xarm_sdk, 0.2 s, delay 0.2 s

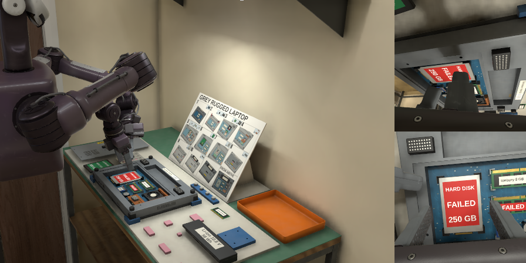R 384 149 874, 26 2 -97, 8 -100 0, 77. L 425 213 865, -15 -55 -82, 96 -27 0, 0. Base. Camera -70 -1274 1564, 43 83 -36, 89 -46 1
right.set_servo_cartesian([383.9, 148.8, 873.5, -180.0, -15.0, 4.4])
right.set_gripper_position(595)
left.set_servo_cartesian([425.2, 213.4, 865.1, -179.9, 34.8, 74.6])
left.set_gripper_position(0)
base.move(0.0, 0.0, 0.0)

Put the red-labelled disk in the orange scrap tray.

right.set_servo_cartesian([383.8, 148.6, 856.9, -180.0, -15.0, 4.4])
left.set_servo_cartesian([425.4, 212.1, 846.4, -179.9, 34.8, 74.5])
left.set_gripper_position(3)
base.move(0.0, -0.1, 0.0)
